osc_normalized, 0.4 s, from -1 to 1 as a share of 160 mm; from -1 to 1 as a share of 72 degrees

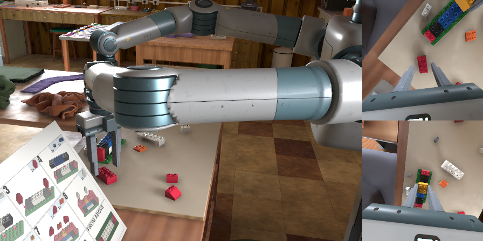R 735 21 99, 0 -1 -100, -99 -12 0, 30. L 665 197 55, 0 0 -100, -52 -85 0, 58. Base. Camera 254 974 580, 23 -89 -41, -96 -26 3

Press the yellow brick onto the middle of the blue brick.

[-0.006, 0.051, -0.050, 0.005, -0.001, -0.015, 0.68, 0.000, 0.000, 0.000, 0.000, 0.000, 0.000, 0.09, 0.000, 0.000, 0.000]
